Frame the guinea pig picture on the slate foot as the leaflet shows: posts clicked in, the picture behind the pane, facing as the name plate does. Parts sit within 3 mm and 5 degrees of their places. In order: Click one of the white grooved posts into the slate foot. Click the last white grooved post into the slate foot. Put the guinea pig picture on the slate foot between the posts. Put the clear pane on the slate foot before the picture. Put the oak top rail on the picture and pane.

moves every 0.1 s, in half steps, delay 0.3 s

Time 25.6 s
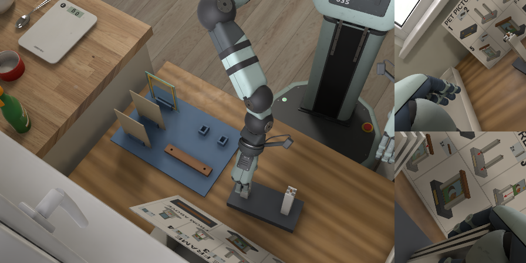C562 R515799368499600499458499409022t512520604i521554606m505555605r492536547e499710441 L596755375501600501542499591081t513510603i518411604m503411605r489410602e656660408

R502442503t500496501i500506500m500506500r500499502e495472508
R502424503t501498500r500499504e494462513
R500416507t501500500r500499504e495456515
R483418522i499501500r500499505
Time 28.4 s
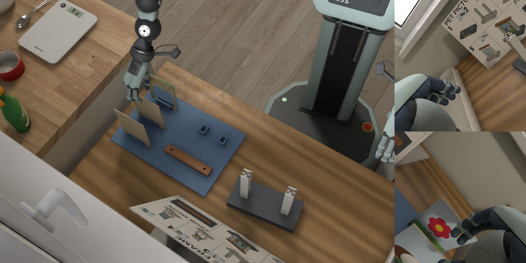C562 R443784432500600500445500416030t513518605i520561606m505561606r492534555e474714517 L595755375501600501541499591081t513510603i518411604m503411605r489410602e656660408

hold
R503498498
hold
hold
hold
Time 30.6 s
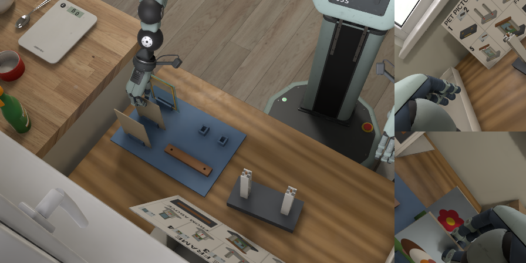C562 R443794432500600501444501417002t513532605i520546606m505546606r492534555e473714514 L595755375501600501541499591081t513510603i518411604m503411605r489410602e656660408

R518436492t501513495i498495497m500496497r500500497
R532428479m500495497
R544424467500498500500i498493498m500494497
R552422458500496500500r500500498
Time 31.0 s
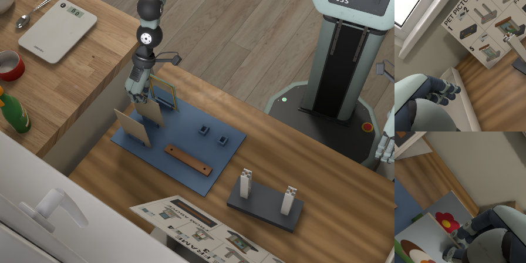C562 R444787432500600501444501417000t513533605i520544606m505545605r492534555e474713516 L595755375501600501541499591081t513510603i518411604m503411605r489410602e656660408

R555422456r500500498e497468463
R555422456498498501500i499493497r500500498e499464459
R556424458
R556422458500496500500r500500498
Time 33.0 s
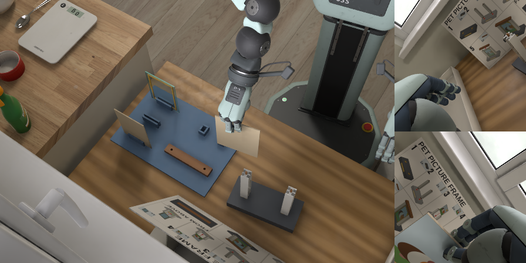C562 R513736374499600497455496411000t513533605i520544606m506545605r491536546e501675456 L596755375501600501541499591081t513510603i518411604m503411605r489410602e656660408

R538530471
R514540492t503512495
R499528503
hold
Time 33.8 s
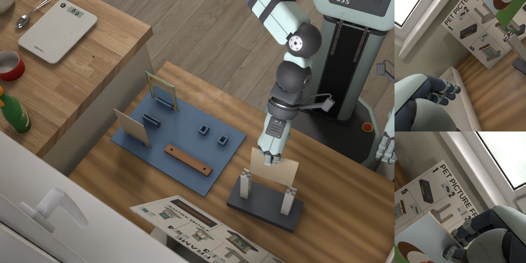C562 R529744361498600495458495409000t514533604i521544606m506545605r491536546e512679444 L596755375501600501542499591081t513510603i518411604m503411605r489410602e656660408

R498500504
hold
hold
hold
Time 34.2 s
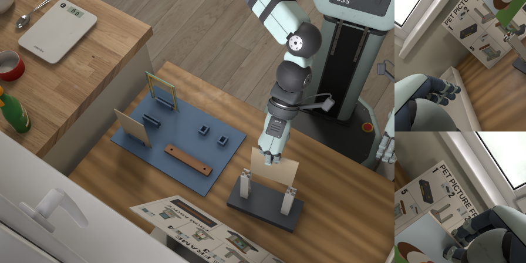C562 R529744361498600495458494409000t514533604i521544606m506545605r491536546e512679444 L596755375501600501541499591081t513510603i518411604m503411605r489410602e656660408

R495508503499504498500
R490518503497506499500
R491520505497506499500
R496518505
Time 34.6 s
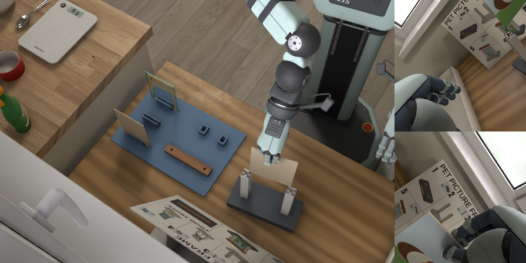C562 R529744361498600495458494410000t514533604i521544606m506545605r491536546e512680444 L596755375501600501541499591081t513510603i518411604m503411605r489410602e656660408

R499516503
R501514502
R501508502
hold
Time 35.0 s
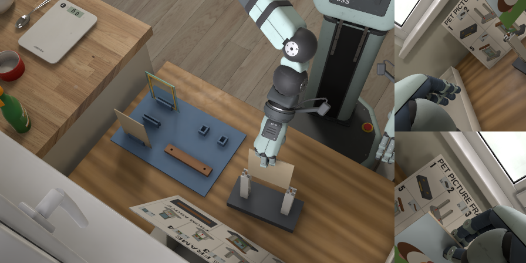C562 R527749361498600494454494411000t514533604i521544606m506545605r491536546e510682443 L596755375501600501541499591081t513510603i518411604m503411605r489410602e656660408

hold
hold
hold
R500498504
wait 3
R501502502
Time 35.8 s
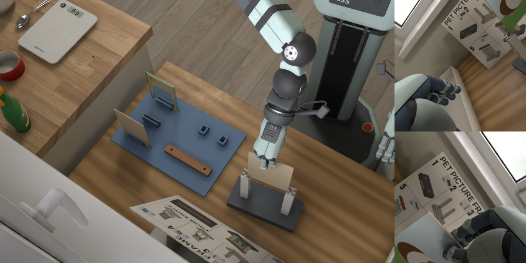C562 R527750361498600494455494411000t514533604i521544606m506545605r491536546e510682443 L596755375501600501541499591081t513510603i518411604m503411605r489410602e656660408

R500508500
R500512500
R501512502
R499508503
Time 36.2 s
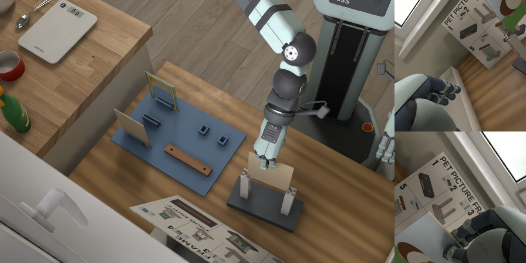C562 R528751361498600494455494411000t514533604i521544606m506545605r491536546e510683443 L596755375501600501541499591081t513510603i518411604m503411605r489410602e656660408

hold
hold
hold
R502516503498500501500
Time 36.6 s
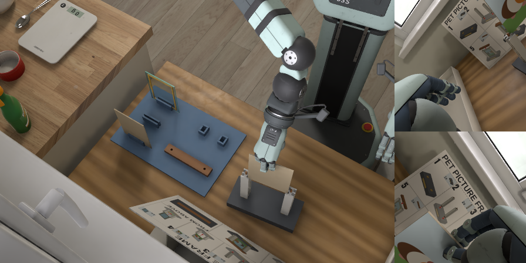C562 R527753360498600494455494411000t514533604i521544606m506545605r491536546e510683442 L596755375501600501541499591081t513510603i518411604m503411605r489410602e656660408

R503536505
R500550504498500501500e493534488
R499556503
R499562503
R501564502
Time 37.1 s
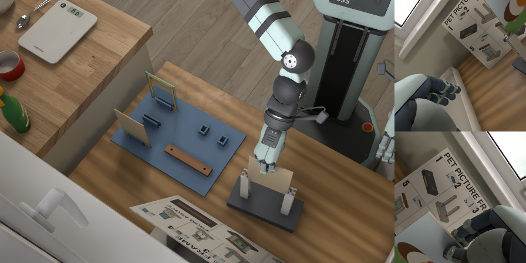C562 R528759361498600493455493411000t514533604i521544606m506545605r491536546e509687441 L596755375501600501541499591081t513510603i518411604m503411605r489410602e656660408

R502564503
R501562502
R499560503
R499552503
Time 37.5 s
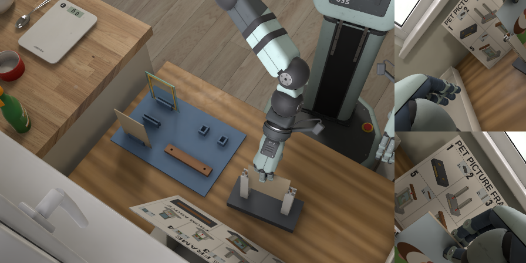C562 R528773361498600493455493411000t514533604i521544606m506545605r491536546e509695438 L596755375501600501541499591081t513510603i518411604m503411605r489410602e656660408

R501540502
R499526503
R499512503
hold
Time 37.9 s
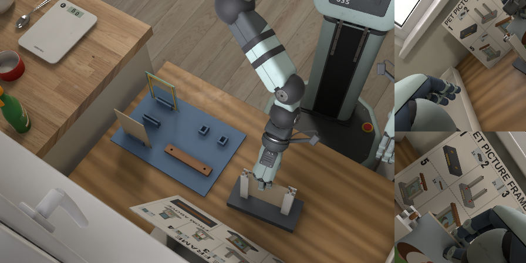C562 R528785361498600493454493411000t514533604i521544606m506545605r491536546e510702435 L596755375501600501541499591081t513510603i518411604m503411605r489410602e656660408

hold
hold
R501500502t501506498i499497499m499497499
R501502502t500501500i500499500m500499500
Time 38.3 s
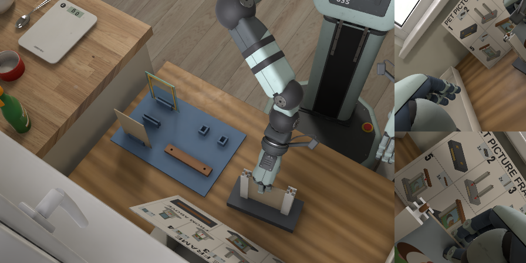C562 R528788361498600493454493411000t514533604i521544606m506545605r491536546e510703435 L596755375501600501541499591081t513510603i518411604m503411605r489410602e656660408

Rt500499500i500501500m500501500
R499502503
R499502503t500500499i500501500m500501500
R499498503t500499500i500502500m500502500
R499472503t500495500i500505500m500505500e496490505
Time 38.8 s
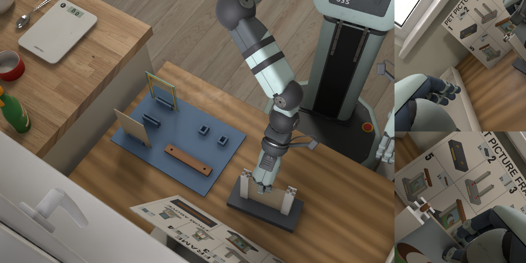C562 R528789361498600493454493411001t513531605i521545606m506546605r491536546e510703435 L596755375501600501541499591081t513510603i518411604m503411605r489410602e656660408

R499444505t500491500i500510500m500509500r500499504e493474509
R492428514t500489500i500512500m500511500r501498505e486460520
R481424527500502500500t499490500i499511500m499510500r501498506e478454529
R460440551t499495500r500499505e458460543
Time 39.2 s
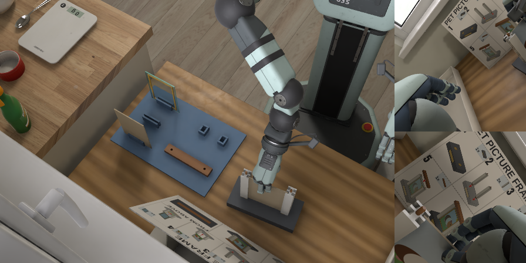C562 R528783361498600493454493411011t513527604i521550606m506551605r491535547e509700436 L596755375501600501541499591081t513510603i518411604m503411605r489410602e656660408

R443458568502502499500r500500504e440468561
R434472578502504499500e437480567
R435476580502504499500
R435478580503502498500
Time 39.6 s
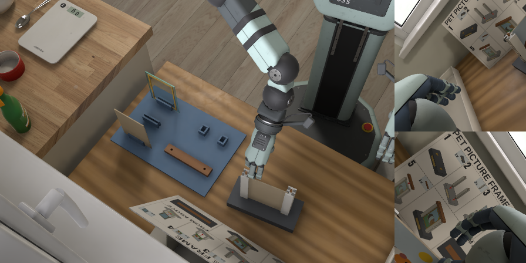C562 R520770371498600493453493412029t513518604i520560606m505560605r491534554e500691446 L596755375501600501542499591081t513510603i518411604m503411605r489410602e656660408

R435482580504502500500
R435486580503504501500
R435490580502504499500
R434494581503502498500
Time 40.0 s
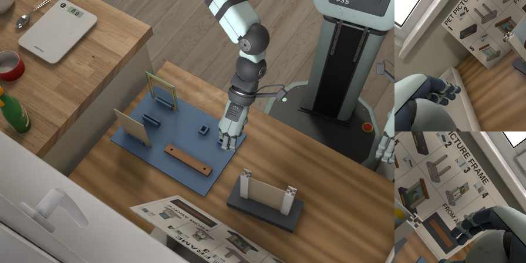C562 R505765388498600495451495413030t512518604i520561606m505561605r492534555e487688464 L596755375501600501542499591081t513510603i518411604m503411605r489410602e656660408

R434498581503502498500e463532598
R435502580e470542599
R435504580503504501500e477546599
R435508580
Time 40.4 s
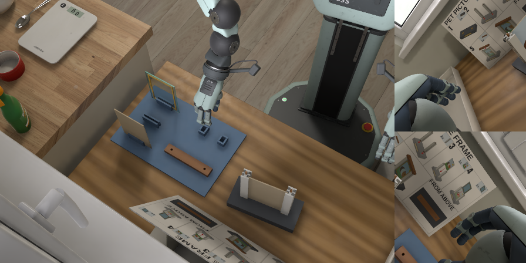C562 R490764406499600496449496414030t512518604i520561606m505561605r492534555e477692486 L596755375501600501542499591081t513510603i518411604m503411605r489410602e656660408

R437512579502502499500
R439518578503502498500
R439524578503504498500
R439528578
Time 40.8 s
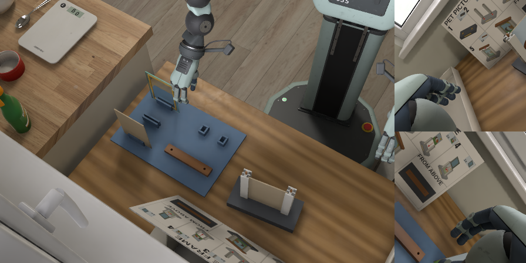C562 R475766423499600497447497415030t512518604i520561606m505561605r492534555e474704510 L595755375501600501542499591081t513510603i518411604m503411605r489410602e656660408

R440532575503502501500
R445538569503502501500
R454542560
R473546537500502500500
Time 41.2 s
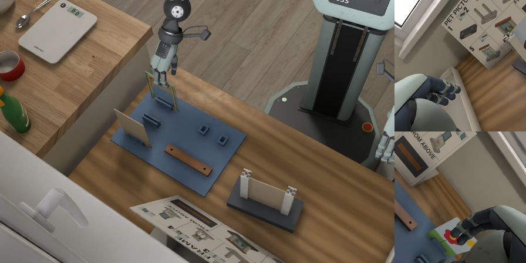C562 R461772440500600499446499416030t512518604i520561606m505561605r492534555e478721527 L595755375501600501542499591081t513510603i518411604m503411605r489410602e656660408

R492544514
R499528503
R501508502501500502500
hold
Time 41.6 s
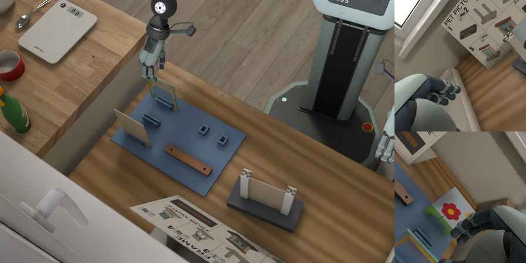C562 R454782448501600500444500417030t512518604i520561606m505561605r492534555e482729534 L595755375501600501542499591081t513510603i518411604m503411605r489410602e656660408

hold
hold
hold
R506498499
R507498496
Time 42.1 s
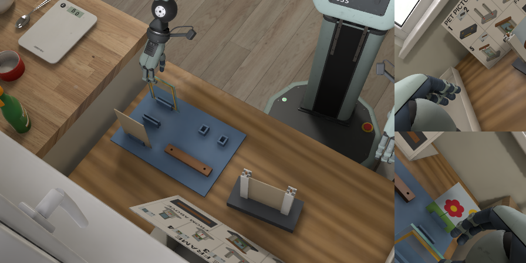C562 R453783448500600500444500417030t512518604i520561606m505561605r492534555e482729534 L595755375501600501541499591081t513510603i518411604m503411605r489410602e656660408

hold
hold
hold
R501512506498500501500t500504500i500495500m500496500
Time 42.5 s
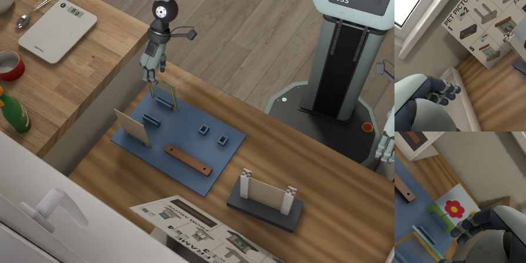C562 R454784448500600500444500417030t512518604i520561606m505561605r492534555e482729534 L595755375501600501541499591081t513510603i518411604m503411605r489410602e656660408

R501528509497500502500t500506500i500494500m500495500
R500532507497500502500m500495500
R502526503t500505499i500497499m500498499
R503512501t501500500m500499500
R503502501t500500501m500499500
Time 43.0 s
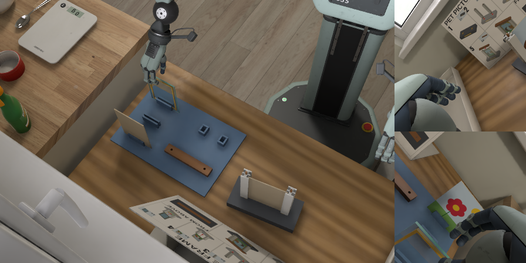C562 R454788449499600499444499417021t512522604i520556606m505557605r492534555e484731536 L595755375501600501541499591081t513510603i518411604m503411605r489410602e656660408

Rt500499500
hold
Rt500503500m500499500
Rt500504500i500497500m500495500
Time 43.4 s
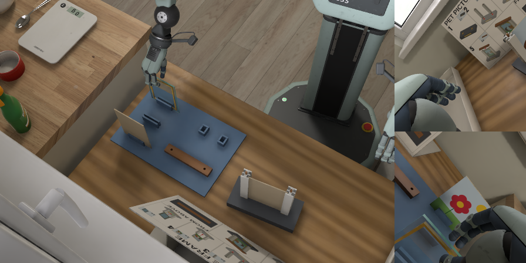C562 R454790449499600498444498417018t513524604i520554605m505555605r492534555e484731536 L595755375501600501541499591081t513510603i518411604m503411605r489410602e656660408

Rt500504500
Rt500505500i500497501m500495500
Rt500504500i500497500m500495500
Rt500504500i500496500m500495500
Rt500504500i500495500m500495500
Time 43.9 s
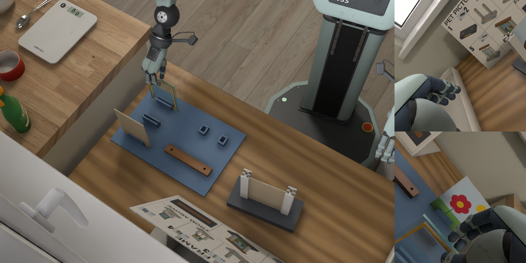C562 R454790449499600498444498417010t513528604i520551605m505550605r492534555e484731536 L595755375501600501541499591081t513510603i518411604m503411605r489410602e656660408

Rt500504500i500495500m500495500
Rt499500500i500495500m500499500
Rt500502499i500499500m500498499
Rt500507498i499498499m500497498r500500499
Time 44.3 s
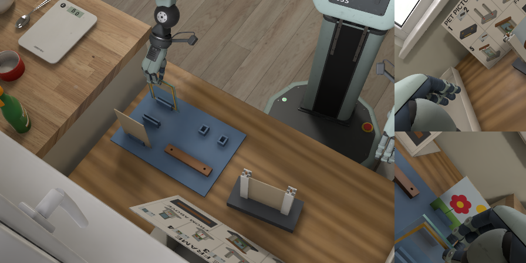C562 R454790449499600498444498417001t513532605i520546606m505545606r492534555e484731536 L595755375501600501541499591081t513510603i518411604m503411605r489410602e656660408

Rt501512496i499497498m500495497r500500497
R503494501t501513496i499496498m500494497
R503474501i499495498
R505450497m499493497r500500498
R510430482r500500498
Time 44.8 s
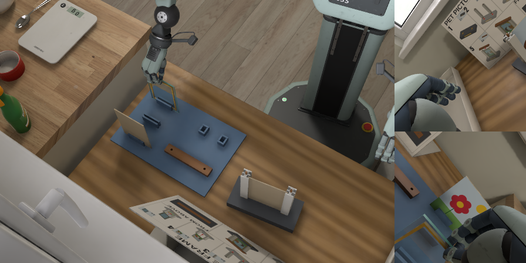C562 R454790449499600498444498417000t513533604i520545605m506544605r492534553e484731536 L595755375501600501541499591081t513510603i518411604m503411605r489410602e656660408

R514418464r500500498
R515414447500498500500
R519412438r500500498
R520412435500498500500
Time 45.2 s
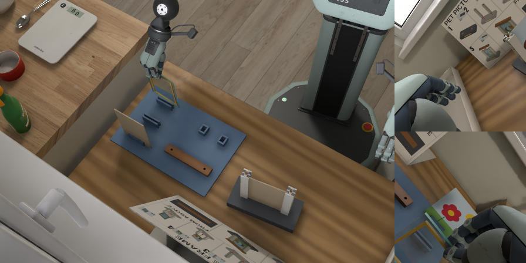C562 R455776445499600498445498417000t513533605i520545605m506544606r492534551e481726532 L595755375501600501541499591081t513510603i518411604m503411605r489410602e656660408

R520410435
R521410437500498500500r500501499
R524414435
R528420430498498501500
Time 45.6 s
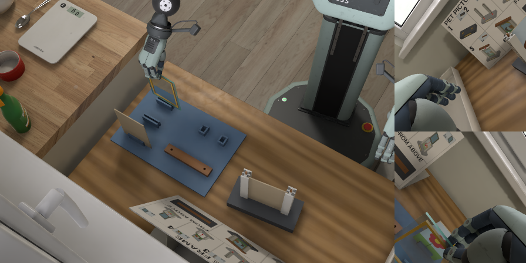C562 R458758430499600498446498416000t513533605i519545605m506544606r492534549e475709518 L595755375501600501541499591081t513510603i518411604m503411605r489410602e656660408

R535428426498496501500r500501499
R547442422498496501500
R556454418498496501500
R563468417498496501500
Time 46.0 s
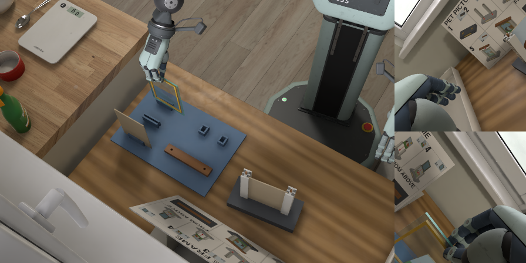C562 R464740414499600497448497415000t513533605i519545605m506544606r492535548e476692503 L595755375501600501541499591081t513510603i518411604m503411605r489410602e656660408

R570482417498496501500e528468414
R574490421498496501500
R577496425498496501500
R581496429498496501500
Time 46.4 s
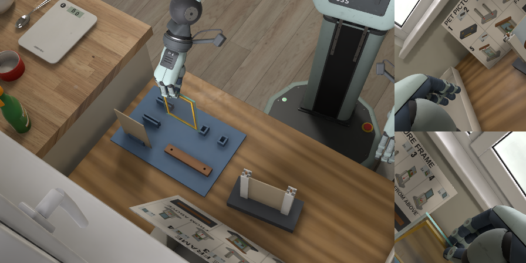C562 R478734396498600497450497413000t513533605i520545605m506544606r492536547e482682485 L596755375501600501541499591081t513510603i518411604m503411605r489410602e656660408

R586498433498496501500
R590498440498496501500
R594498447498496501500e553494429
R598496454498496501500e557496434
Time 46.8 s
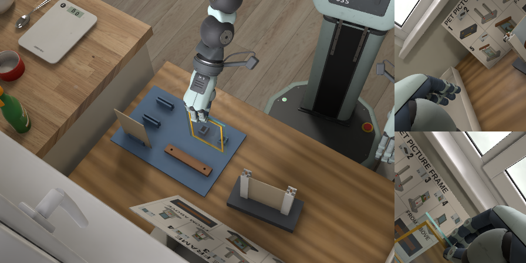C562 R495734379498600496453496412000t513533605i520545605m506544606r492536547e491677467 L596755375501600501541499591081t513510603i518411604m503411605r489410602e656660408

R600500460498496501500e561496438
R599504463498496501500
R589512466500496500500
R556528481
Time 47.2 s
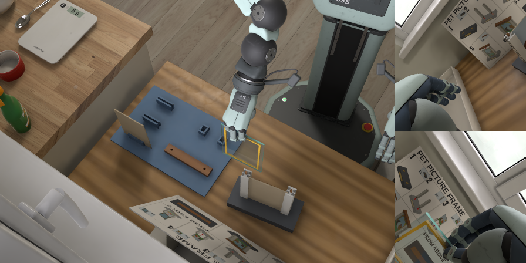C562 R517734368498600495456495410000t513533605i520545605m506544606r492536547e504675453 L596755375501600501541499591081t513510603i518411604m503411605r489410602e656660408

R522540494
R503530501
hold
hold
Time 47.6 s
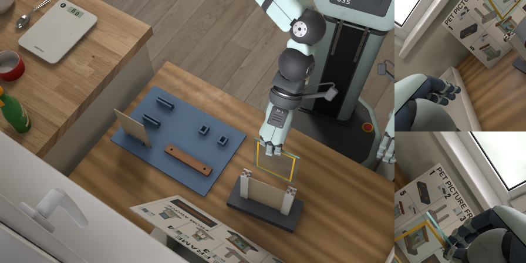C562 R530740363498600496457495410000t513533605i520545605m506544606r492536547e513677445 L596755375501600501541499591081t513510603i518411604m503411605r489410602e656660408

hold
hold
R499498503
R496500505
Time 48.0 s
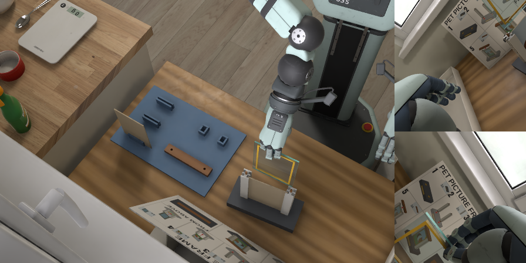C562 R530741363498600496458495410000t513533605i520545605m506544606r492536547e512677445 L596755375501600501542499591081t513510603i518411604m503411605r489410602e656660408

hold
R498498504
hold
R499498503
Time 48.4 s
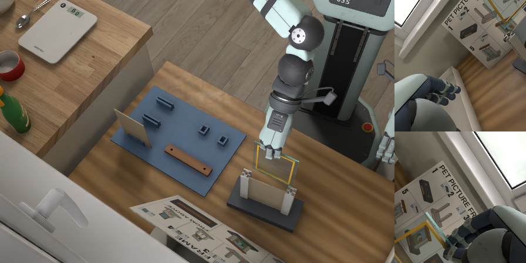C562 R530741363498600496458495410000t513533605i520545605m506544606r492536547e512677445 L596755375501600501541499591081t513510603i518411604m503411605r489410602e656660408

hold
R499502503500496500500i499496498r500501499
R498508504500492500500
R495514503500490500500
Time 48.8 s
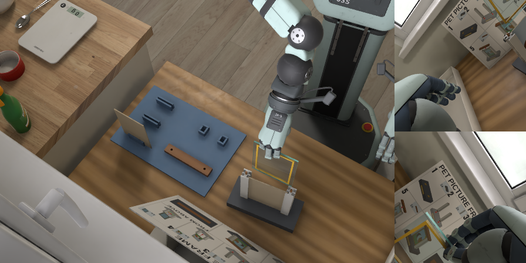C562 R530741363498600496458495410000t513533605i520545605m506544606r492536547e512677446 L596755375501600501541499591081t513510603i518411604m503411605r489410602e656660408

R495518503500490500500
R495518503500492500500
R498518504
R499514503
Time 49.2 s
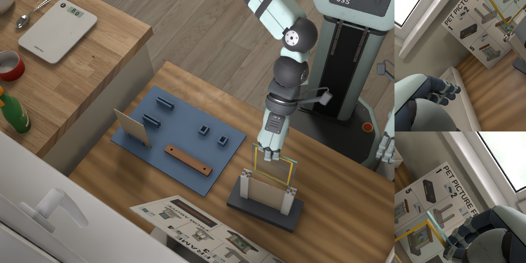C562 R529744363498600496464495407000t513534605i519546605m506544606r492537546e509679446 L596755375501600501541499591081t513510603i518411604m503411605r489410602e656660408

R502506503
R502500503
hold
hold
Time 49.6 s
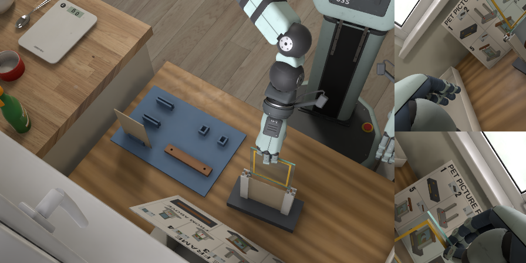C562 R528747363498600496465495406000t513534605i519546605m506544606r492537546e508680446 L596755375501600501541499591081t513510603i518411604m503411605r489410602e656660408

R499498503498498501500
R499498503499498503500
R500498504499496503500
R502498503499496503500
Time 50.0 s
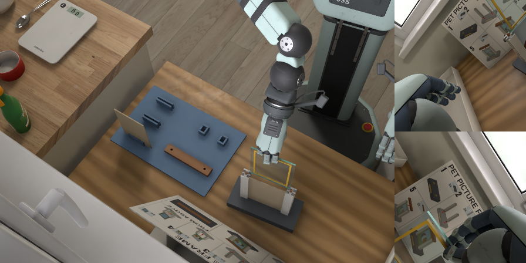C562 R529747363498600495466495406000t513534605i519546605m506544606r492537546e508680446 L596755375501600501541499591081t513510603i518411604m503411605r489410602e656660408

hold
R499498503
hold
hold
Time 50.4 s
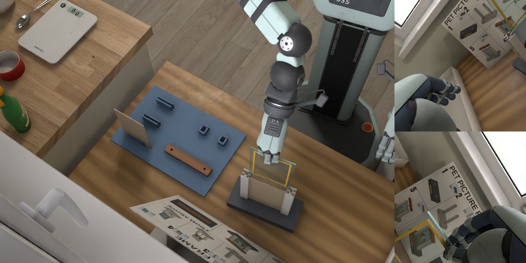C562 R529747363496600495468494405000t513534605i519546605m506544606r492537546e508680446 L596755375501600501541499591081t513510603i518411604m503411605r489410602e656660408

R502504503
R503510505
R502514503
R499512503
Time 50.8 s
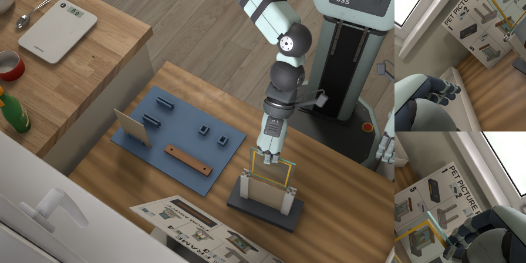C562 R529748363496600495468494405000t513534605i519546605m506544606r492537546e508680446 L596755375501600501541499591081t513510603i518411604m503411605r489410602e656660408

R499506503
R500502504
hold
Ri500496499m499493496
